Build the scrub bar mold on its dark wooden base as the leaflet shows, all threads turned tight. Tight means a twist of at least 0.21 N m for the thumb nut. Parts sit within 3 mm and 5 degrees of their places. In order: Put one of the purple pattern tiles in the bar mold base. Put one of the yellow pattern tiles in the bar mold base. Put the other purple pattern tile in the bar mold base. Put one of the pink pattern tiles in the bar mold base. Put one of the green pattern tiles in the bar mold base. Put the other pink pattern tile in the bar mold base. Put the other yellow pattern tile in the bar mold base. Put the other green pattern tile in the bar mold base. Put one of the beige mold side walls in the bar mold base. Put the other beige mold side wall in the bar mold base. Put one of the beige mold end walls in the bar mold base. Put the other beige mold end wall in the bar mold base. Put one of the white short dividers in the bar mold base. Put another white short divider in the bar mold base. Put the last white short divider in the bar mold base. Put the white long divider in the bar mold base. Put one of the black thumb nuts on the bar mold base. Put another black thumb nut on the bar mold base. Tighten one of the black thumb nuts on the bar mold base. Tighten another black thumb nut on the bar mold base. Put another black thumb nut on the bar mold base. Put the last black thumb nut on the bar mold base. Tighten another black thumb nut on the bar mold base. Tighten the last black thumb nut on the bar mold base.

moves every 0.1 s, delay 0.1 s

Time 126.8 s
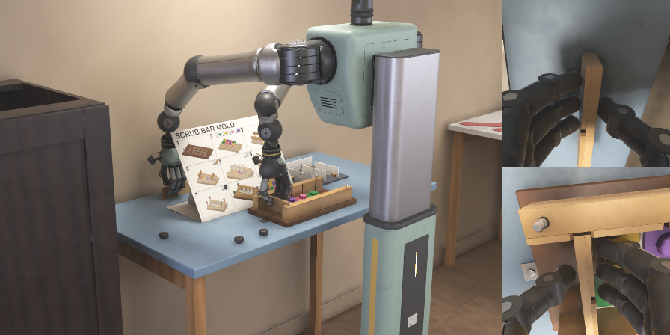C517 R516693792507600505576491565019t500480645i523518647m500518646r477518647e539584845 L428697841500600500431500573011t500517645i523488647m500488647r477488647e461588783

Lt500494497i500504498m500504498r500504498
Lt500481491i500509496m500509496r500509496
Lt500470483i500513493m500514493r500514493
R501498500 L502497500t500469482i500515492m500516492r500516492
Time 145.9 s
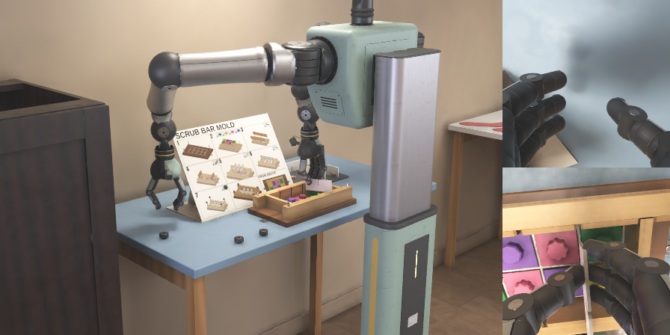C517 R548686821505600505575493566000t500492644i523506647m500506646r477505646e562573875 L431689773500600500401500484036t500528645i523474646m500474646r477474646e444577712

R500500503500499501500
R498500505
R499501504500499501500
R500501502
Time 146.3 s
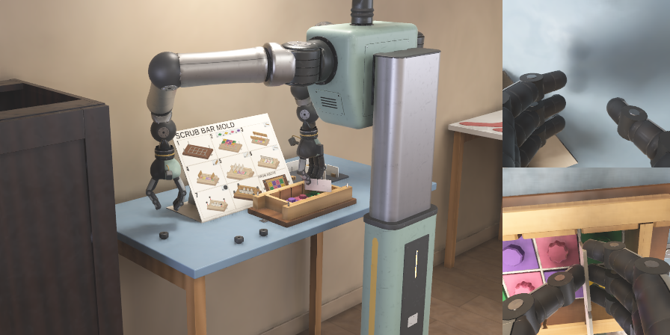C517 R547686822505600504574494567000t500492644i523506647m500506646r477506646e564573876 L431689773500600500401500484036t500528645i523474646m500474646r477474646e444577712

hold
hold
hold
R500499502498500498500
R499497503494500495500i500479488
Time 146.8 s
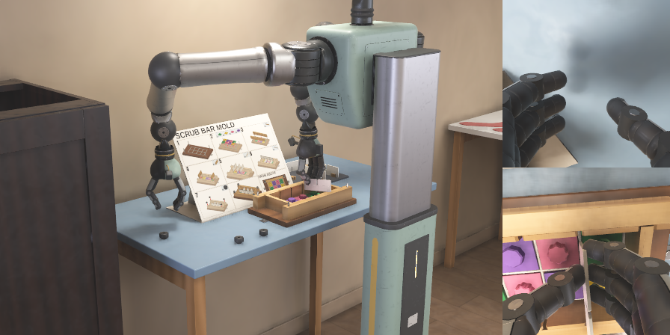C517 R547686822506600503574494567000t500492644i523506647m500506646r477506646e565573877 L431689773500600500401500484036t500528645i523474646m500474646r477474646e444577712

R499497503493500493500
R499498502493500494500
R500499501496500496500
R501501500
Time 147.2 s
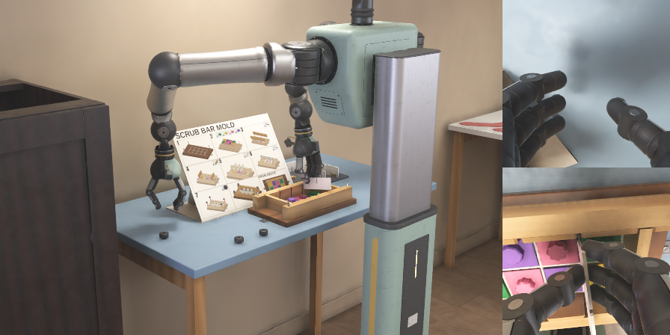C517 R546685823514599493574494567000t500492644i523505646m500506646r477507647e568573879 L431689773500600500401500484036t500528645i523474646m500474646r477474646e444577712

R501504499
R502506499
R503506499
R503505498
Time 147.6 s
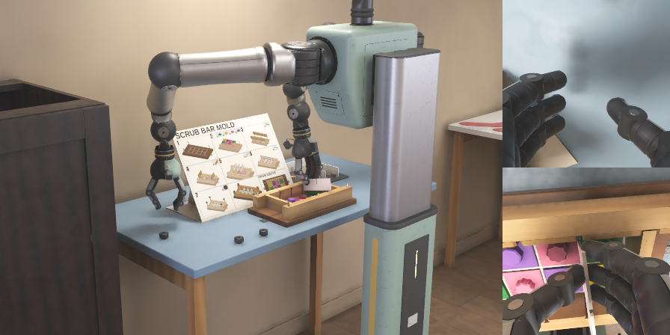C517 R546687823515599493574493567000t500492644i523505646m500506646r477507647e568574879 L431689772500600500401500484036t500528645i523474646m500474646r477474646e444577712

R502506499499500500500t500526485i500482490r500483491
R502507500498500499500
R501507501498501498500
R501507501497501498500
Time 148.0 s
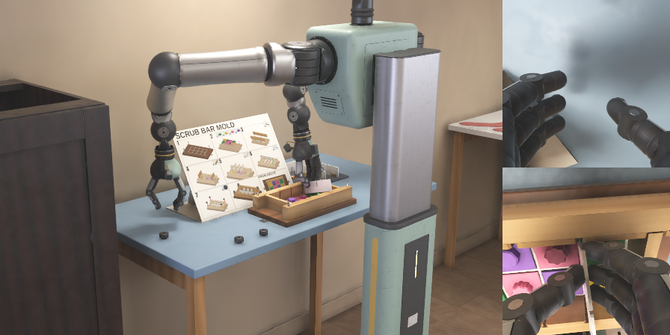C517 R546690822517598491573494568000t500492644i523505646m500506646r477506646e568577879 L431689773500600500401500484036t500528645i523474646m500474646r477474646e444577712

R501505500498500499500
hold
R500502501
hold
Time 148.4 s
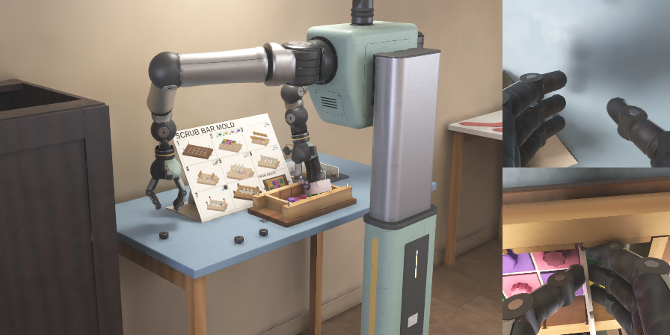C517 R546691822519597488573494568000t500492644i523505646m500506646r477506646e568577880 L431689772500600500401500484036t500528645i523474646m500474646r477474646e444577712

R501503501
R500509501500500500500
R500514502499500499500
R500514502t500527482i500483491
hold
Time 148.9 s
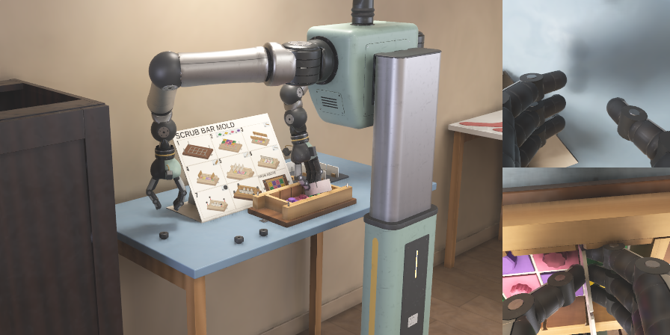C517 R546691822520597488574493567000t500492643i523506646m500506646r477507646e568578879 L431689772500600500401500484036t500528645i523474646m500474646r477474646e444577712

hold
hold
hold
Rt500525485i500483492
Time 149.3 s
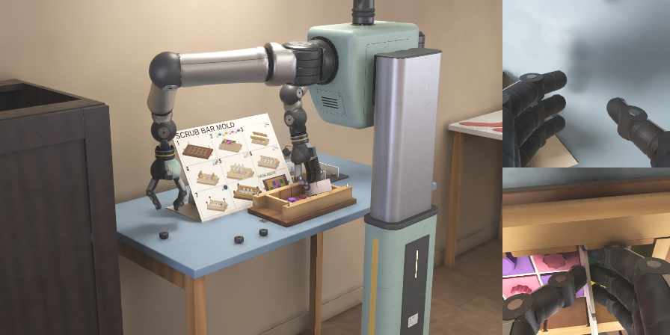C517 R546692822520597488574493567000t500493642i523506646m500507646r477507646e567578879 L431689772500600500401500484036t500528645i523474646m500474646r477474646e444577712

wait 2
R501507502499500500500
R502501501500500500500
R502493500
R502484499500500501500e500486500 Le499500500
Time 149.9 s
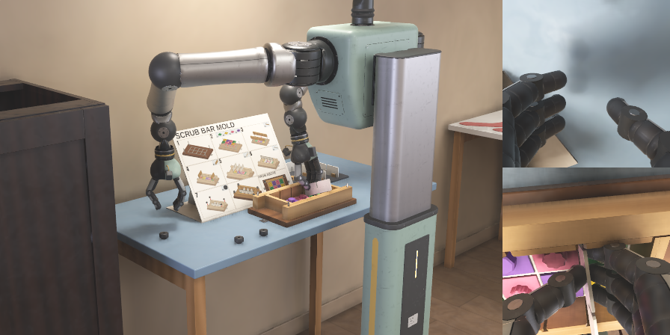C517 R546691822521597489574492567000t500493642i523506646m500507646r477507646e567578879 L431689773500600500401500484036t500528645i523474646m500474646r477474646e444577712

R502479499504500503500
R501478498509500506500
R500479497519500511500
R498481498528501516500
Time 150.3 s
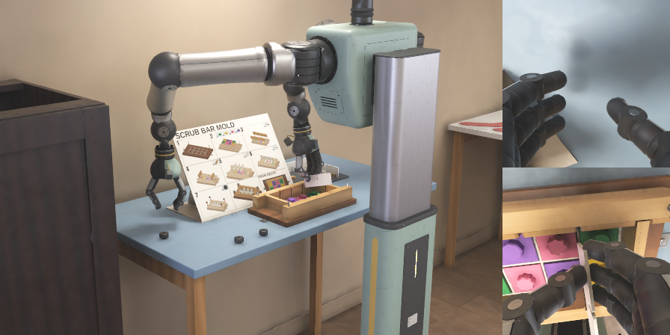C517 R546681822511599504575489565000t500493642i523506646m500507646r477507646e562569875 L431689773500600500401500484036t500528645i523474646m500474646r477474646e444577711

R498487498528501515500e444478434
R498493499522501512500e452481431
R500497500513501507500e474493459
hold
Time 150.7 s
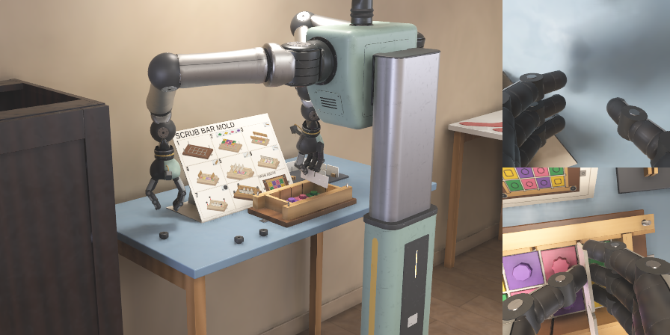C517 R544678822496594535578482560000t500493642i523506646m500507646r477507646e545563854 L431689772500600500401500484036t500528645i523474646m500474646r477474646e444577711

hold
hold
hold
hold
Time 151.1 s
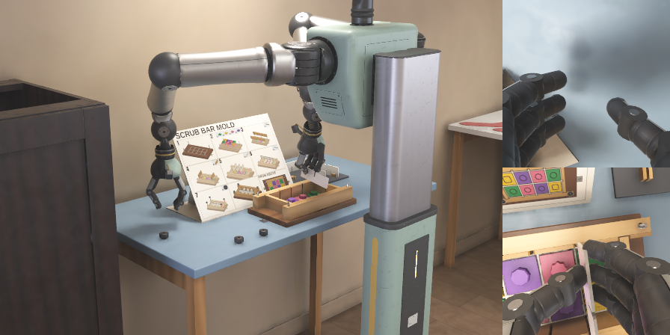C517 R545678823495593536579481559000t500493642i523506646m500507646r477507646e543563851 L431689773500600500401500484036t500528645i523474646m500474646r477474646e444577712

R500500497
hold
R501500499
hold
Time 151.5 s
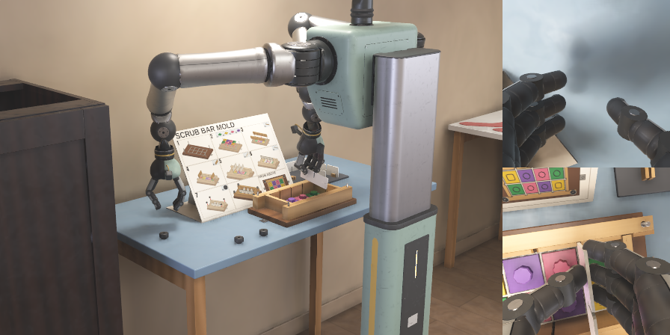C517 R544678822495593536579481559000t500493642i523506646m500507646r477507646e542563850 L431689772500600500401500484036t500528645i523474646m500474646r477474646e444577712

hold
hold
R502502500499500497500
R501505501498500495500
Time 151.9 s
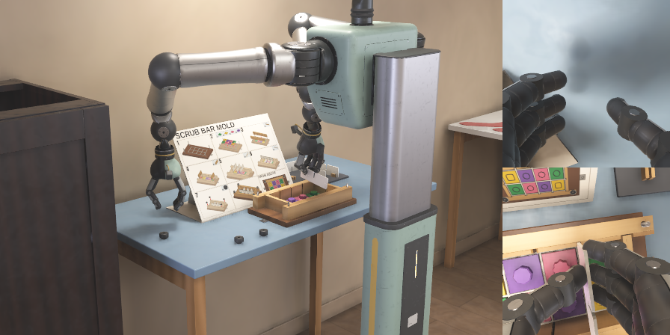C517 R544678822497593536578480559000t500493642i523506646m500507646r477507646e543563850 L431689773500600500401500484036t500528645i523474646m500474646r477474646e444577712

R501505501
R502504501
R502504500500501500500
R502505500
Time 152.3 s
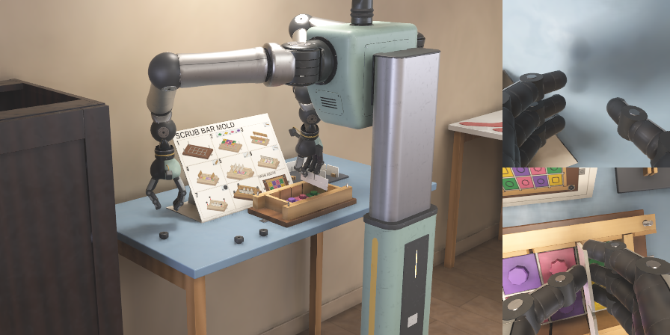C517 R544680822500594534578479559000t500493642i523506646m500507646r477507646e543565852 L431689773500600500401500484036t500528645i523474646m500474646r477474646e444577712

R503506499500500500500
R503505498
R502505498499500500500
R501506500499500499500
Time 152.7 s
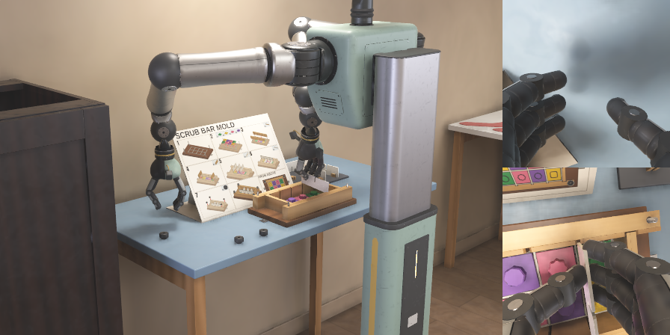C517 R545683822500594534578479559000t500493642i523506646m500507646r477507647e543567851 L431689773500600500401500484036t500528645i523474646m500474646r477474646e444577712

R501506501498500498500
R500505502497500497500
R500504501497500498500
hold
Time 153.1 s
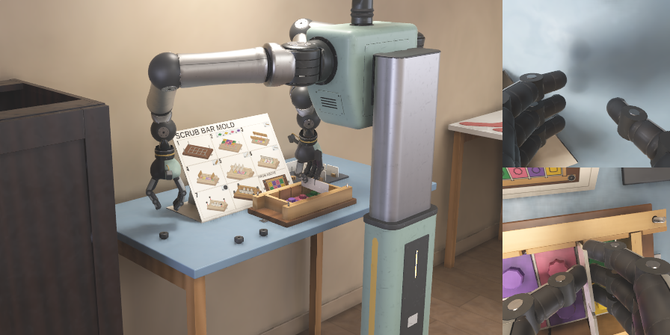C517 R544685822503595531577478560000t500493642i523506646m500507646r477507647e544568854 L431689773500600500401500484036t500528645i523474646m500474646r477474646e444577712

hold
hold
hold
hold
R502499502
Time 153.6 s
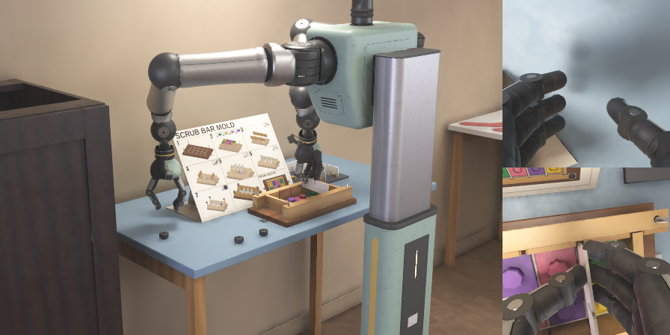C517 R544685822503595530577478560000t500493642i523506646m500507646r477507647e544569855 L431689772500600500401500484036t500528645i523474646m500474646r477474646e444577712

hold
hold
hold
R501503500500500499500
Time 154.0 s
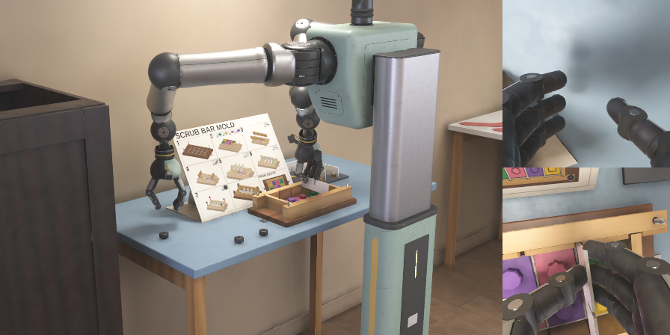C517 R545685823503595530577478560000t500493642i523506647m500507646r477507647e545568855 L431689773500600500401500484036t500528645i523474646m500474646r477474646e444577712

R501507501500500498500
R501508501500501498500
R501507500500501498500
R501504500
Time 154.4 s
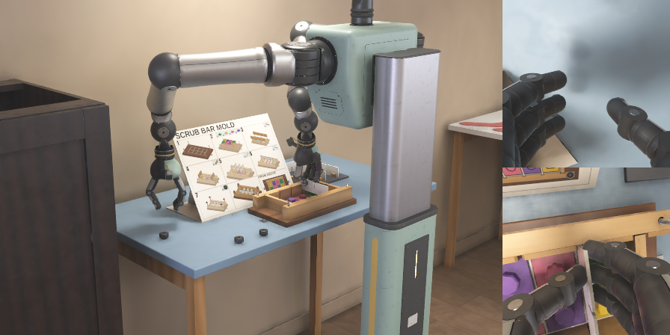C517 R544688823506595530577476559000t500493642i523506647m500507646r477507647e544570855 L431689773500600500401500484036t500528645i523474646m500474646r477474646e444577712

hold
R501501500
hold
Rt500520489i500486494m500487494r500486494
R501501500499500500500t500507497i500495498m500496498r500495498
Rt500499500i500501500m500501500r500501500
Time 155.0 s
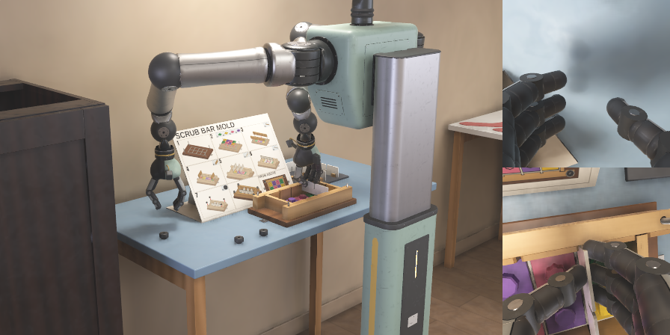C517 R544689823507595530577476559000t500493643i523507647m500507647r477508647e544571855 L431689773500600500401500484036t500528645i523474646m500474646r477474646e444577712

hold
Ri500501500
Rt500500499i500501500m500501499r500500499
Rt500498499i500503500m500503499r500503499
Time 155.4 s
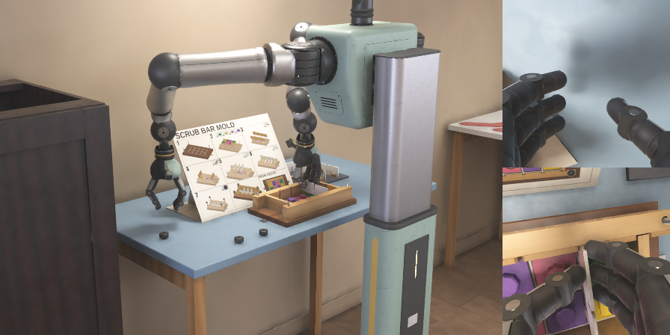C517 R544689823507595530577476559000t500491643i523508646m500509647r477509647e544571855 L431689773500600500401500484036t500528645i523474646m500474646r477474646e444577712

Rt500492501i500510501m500508500r500508500
Rt500489502i500512501
Rt500492502i500511501r500505500
R501498500t500496501i500504500m500502500
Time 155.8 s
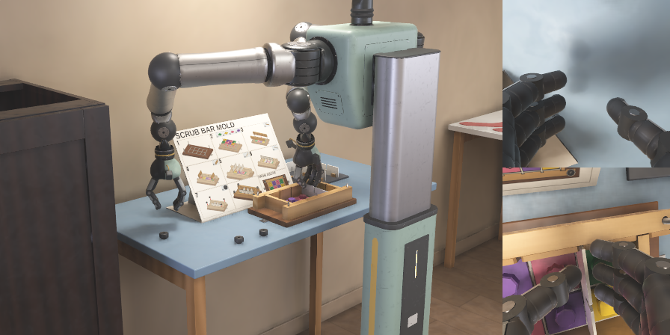C517 R544689823507595530577476559014t500483644i523517647m500516647r477516647e544571855 L431689773500600500401500484036t500528645i523474646m500474646r477474646e444577712

R502489500t500500501i500499500
R502480500i500497500
R502476500
R501479499
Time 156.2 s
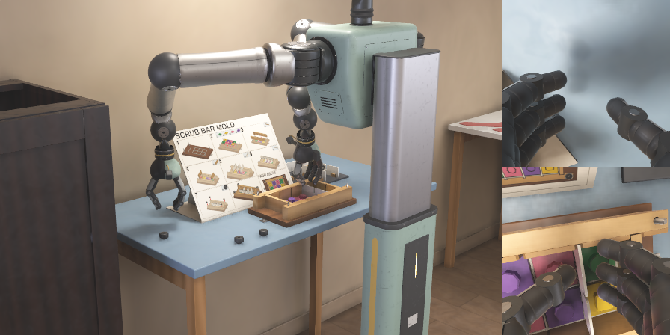C517 R544684823507595530577476559017t500482645i523517647m500517647r477517646e546566856 L431689773500600500401500484036t500528645i523474646m500474646r477474646e444577712

R501487499
hold
hold
hold
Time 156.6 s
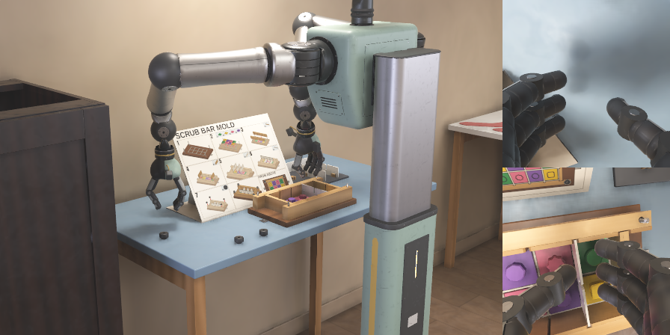C517 R544679823507595529577476559016t500482645i523517647m500517647r477517646e546563856 L431689773500600500401500484036t500528645i523474646m500474646r477474646e444577712

R506499511499508500500 L501499499
R510499523498518500500 L501498498
R513500533497529501500e531496537
R514500537497538503500
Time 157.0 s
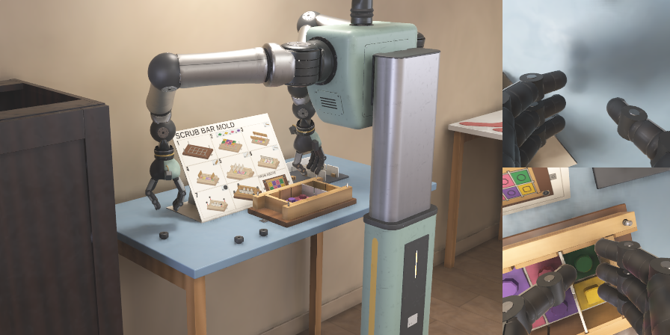C517 R547679829512596526586477545016t500482645i523517647m500517647r477517646e551563862 L431689772500600500401500484036t500528645i523474646m500474646r477474646e444577711

R515499538497542503500
R514499534497543503500
R513499532498543504500
R512499530498543504500
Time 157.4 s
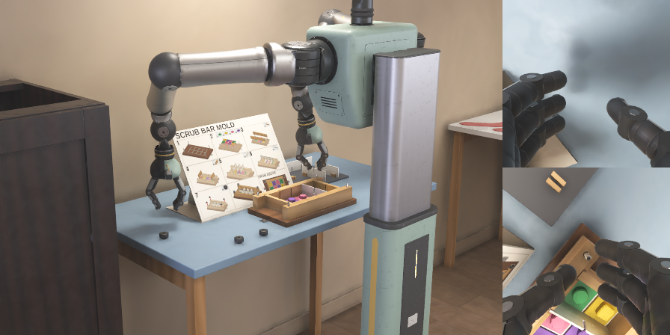C517 R554679846520598510596483478016t500482645i523517647m500517647r477517646e576563883 L431689772500600500401500484036t500528645i523474646m500474646r477474646e444577711

R512499529499542504500e549501524
R513499529500542505500e547501518
R513499529500543505500
R512499528500543505500e553513514
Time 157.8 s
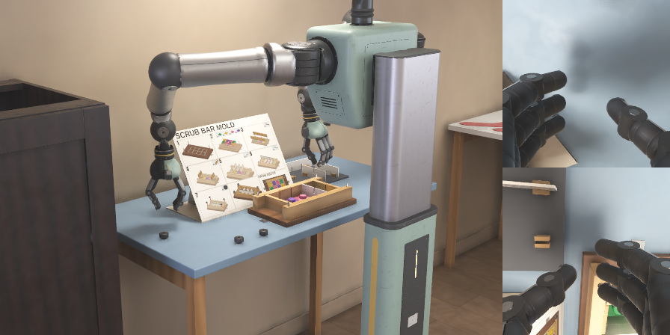C517 R558679857516599499570488430016t500482645i523517647m500517647r477517646e592563890 L431689772500600500401500484036t500528645i523474646m500474646r477474646e444577711

R512500527501543504500e551516511
R513500529502543504500e547513506
R514499529503543503500
R513499529504543503500 L501500499
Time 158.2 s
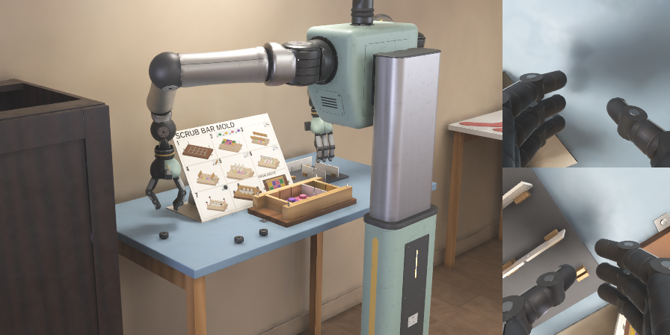C517 R563679869507599493514492401016t500482645i523517647m500517647r477517646e615568894 L431689772500600500401500484036t500528645i523474646m500474646r477474646e444577711

R513499530504543503500
R514501532504542502500
R516502536504541501500e525503497
R516503537504538500500e517503497
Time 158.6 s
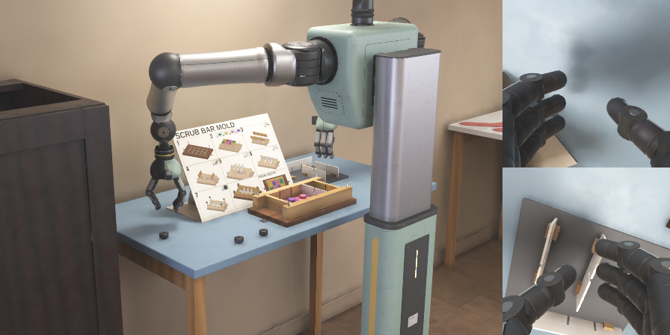C517 R570679885501600497445498416016t500482645i523517647m500517647r477517646e634571893 L431689772500600500401500484036t500528645i523474646m500474646r477474646e444577711

R512507528503527500500e509505498
R507512515502514500500e502506500 Le499498504
R503508507501506500500e500504501
Re498499501
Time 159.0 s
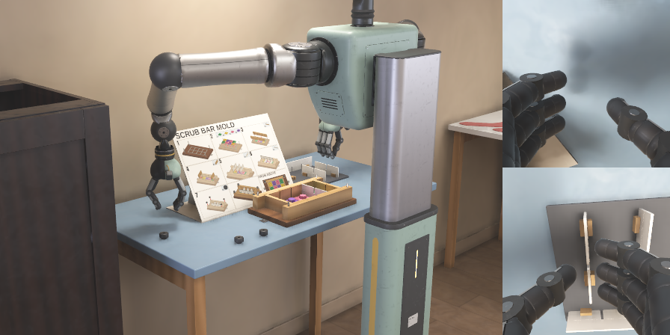C517 R573683893501600500425500434016t500482645i523517647m500517647r477517646e637573893 L431689772500600500401500484036t500528645i523474646m500474646r477474646e444577711

hold
R501499499
hold
hold
R502512496
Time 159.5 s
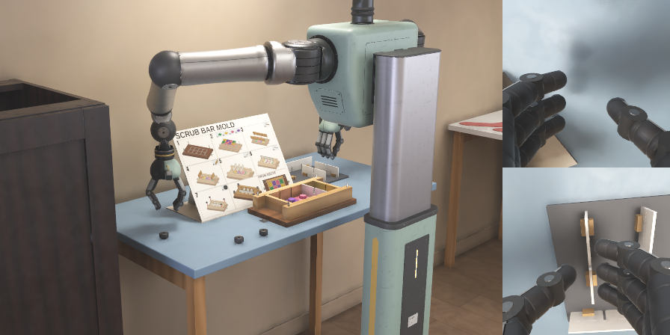C517 R573683893501600500424500434016t500482645i523517647m500517647r477517646e636573893 L431689772500600500401500484036t500528645i523474646m500474646r477474646e444576712

R503524493500500501500
R503527495
R502523498
R501513499
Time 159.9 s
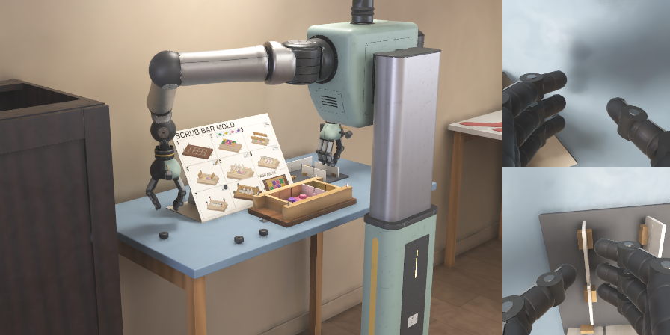C517 R574692892500600500425500434016t500482645i523517647m500517647r477517646e635578893 L431689772500600500401500484036t500528645i523474646m500474646r477474646e444576712

hold
hold
R501499499
hold
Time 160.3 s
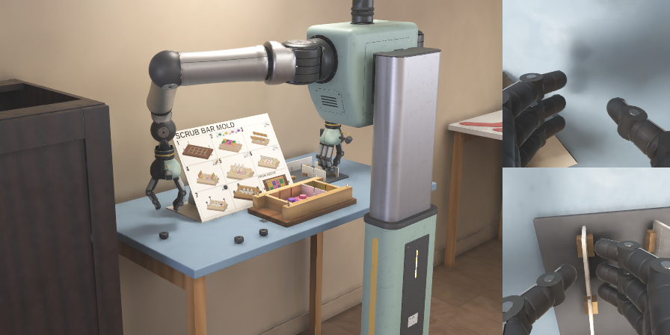C517 R574695892500600500425500434016t500482645i523517647m500517647r477517646e634579893 L431689772500600500401500484036t500528645i523474646m500474646r477474646e444576712

hold
Rt500504500i500496500m500497500r500497500
Rt500505500i500495500m500495500r500495500
Rt500505500i500494500m500495500
Rt500505500i500494500m500495500r500495500
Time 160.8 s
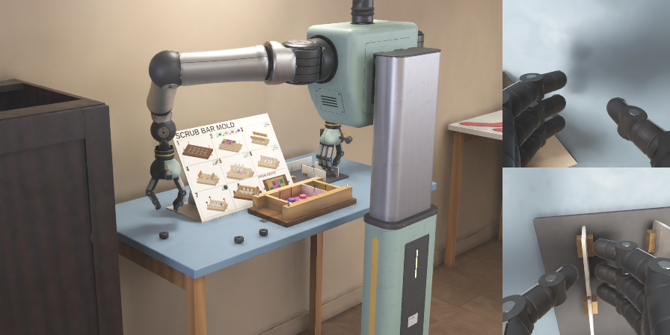C517 R574695892500600500425500434012t500484645i523514647m500514647r477515647e634579893 L431689772500600500401500484036t500528645i523474646m500474646r477474646e444576712

Rt500505500i500494500m500495500r500495500
Rt500505500i500494500m500495500r500495500
Rt500505500i500495500m500495500r500495500
Rt500500499i500499499m500495500r500495500
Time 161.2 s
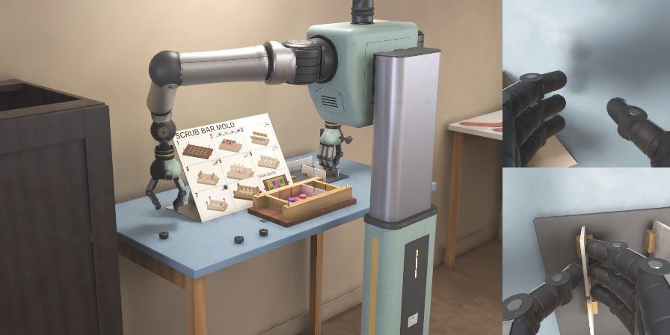C517 R574695891500600500424500434001t500490645i523508648m500508647r477509647e634579893 L431689772500600500401500484036t500528645i523474646m500474646r477474646e444576712

Rt500512494i500493496m500494497r500495497
Rt500523486i500487493m500489494r500490494
Rt500531480i500483492m500485492r500486492
Ri500483492m500485492
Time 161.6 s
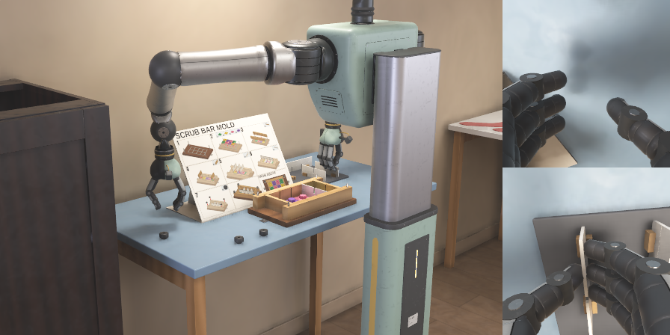C517 R574695891500600500424500434000t500491644i523506646m500506646r477507646e634579893 L431689772500600500401500484036t500528645i523474646m500474646r477474646e444576712

R501493499t500528482
R501481499
R499468494
R495458483e503481499 Le499500503
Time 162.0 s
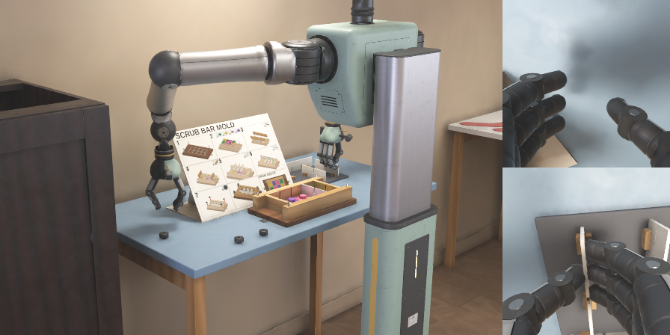C517 R574690891500600500424500435000t500492644i523506646m500506646r477507646e637576893 L431689772500600500401500484036t500528645i523474646m500474646r477474646e444576712

R491460467499500500500e496481501
R486470452498500500500e484487503
R481481443497500500500e470494504 Le501502502
R481492440497500500500e460499504
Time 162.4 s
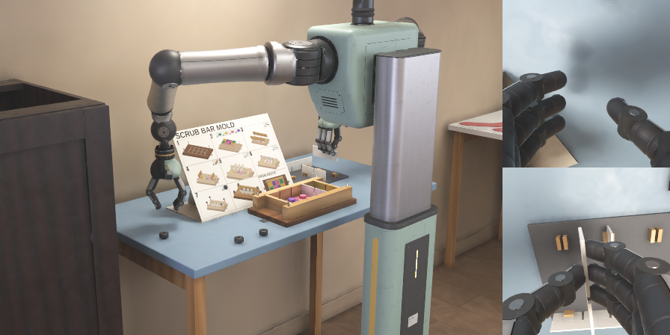C517 R568675875499600498424498435000t500492644i523506646m500506646r477507646e631570894 L431689772500600500401500484036t500528645i523474646m500474646r477474646e444576712

R481497438497500500500e456502504
R481499438496500501500e450505500
R481500438496500501500e446507497
R482500439496500501500e442506492
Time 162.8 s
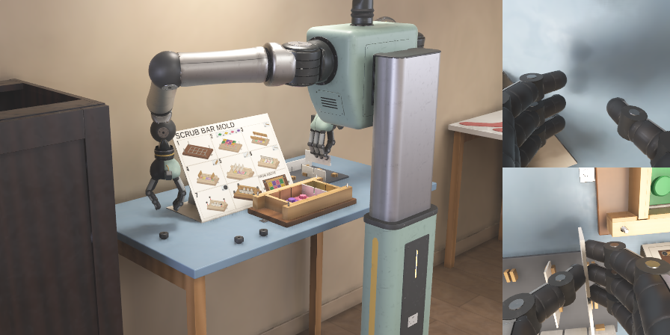C517 R559674849498600494424495435000t500492644i523506646m500506646r477507646e610572894 L431689772500600500401500484036t500528645i523474646m500474646r477474646e444576711

R482500438
R481500438497500501500
R481502438497500501500
R482504441497500501500
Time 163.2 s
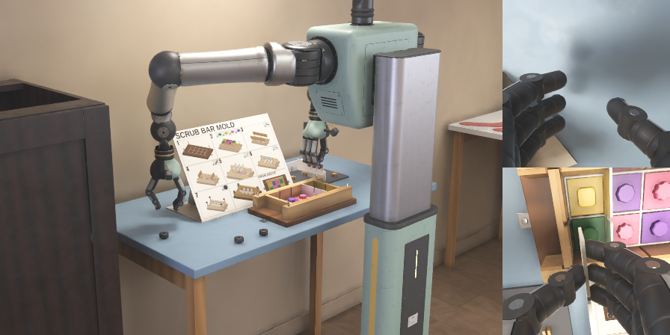C517 R550674822498599490425492435000t500492644i523506646m500506646r477507646e582576887 L431689772500600500401500484036t500528645i523474646m500474646r477474646e444576711

R486508452
R492514469
R497513486
R501506496 L502498501
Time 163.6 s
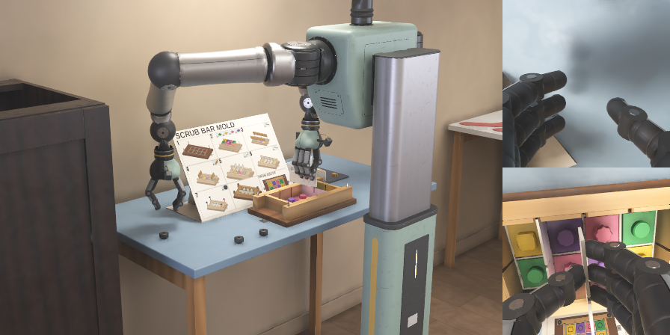C517 R544679805497599488425490435000t500492644i523506646m500506646r477507646e567583878 L431689772500600500401500484036t500528645i523474646m500474646r477474646e444576711

hold
R502500500499500500500
hold
hold
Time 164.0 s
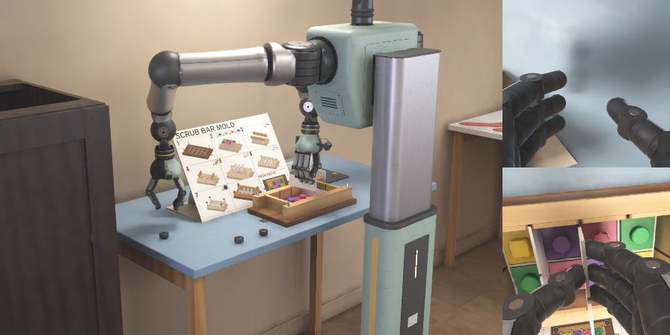C517 R544680804497599488425490435000t500492644i523506646m500506646r477507646e567583878 L431689772500600500401500484036t500528645i523474646m500474646r477474646e444576712

R501501498499501501500e500498499
R502504497499502501500e501503500
R503504498e501503501
R502504499t500527483m500484491r500485493e501504501
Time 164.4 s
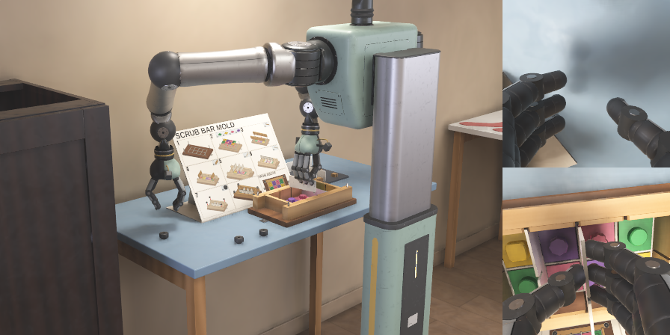C517 R544680804496599487424489436000t500492644i523506646m500506646r477507646e567584879 L431689772500600500401500484036t500528645i523474646m500474646r477474646e444576711

R501504500500500500500
R501505500
R500505501
R500505502
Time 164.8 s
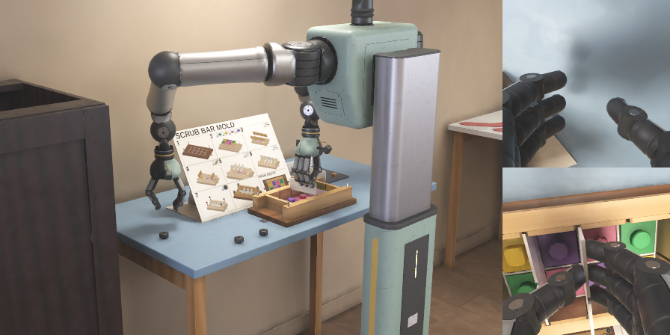C517 R544683804497599487423489437000t500492644i523506646m500506646r477507646e568586878 L431689772500600500401500484036t500528645i523474646m500474646r477474646e444576711

R500505501
R500506501501500502500
R501506500503500503500
R501506500504500503500
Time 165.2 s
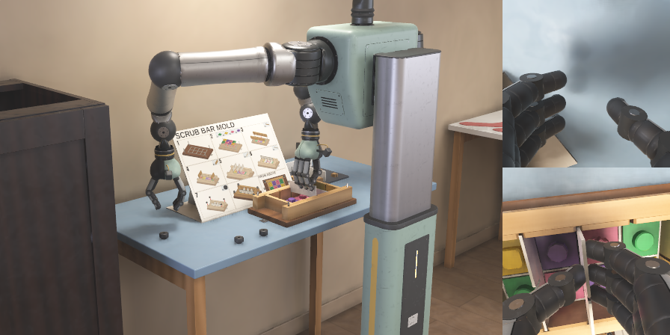C517 R544685804496599487424488437000t500492644i523506647m500507646r477507646e568587878 L431689772500600500401500484036t500528645i523474646m500474646r477474646e444576711

hold
hold
R500500501500500501500
hold
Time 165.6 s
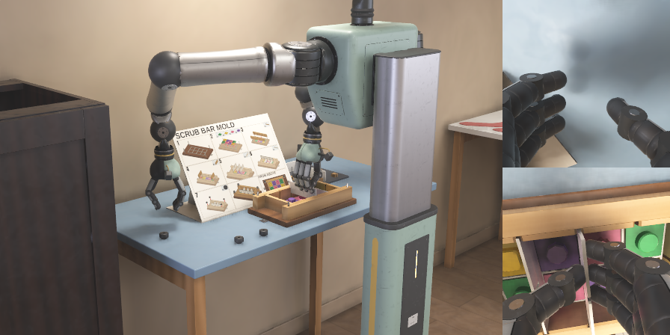C517 R544687803493599490424489436000t500492644i523506647m500507646r477507646e566588877 L431689772500600500401500484036t500528645i523474646m500474646r477474646e444576712

hold
R501507500501500501500
R501513500502500502500
R501514500
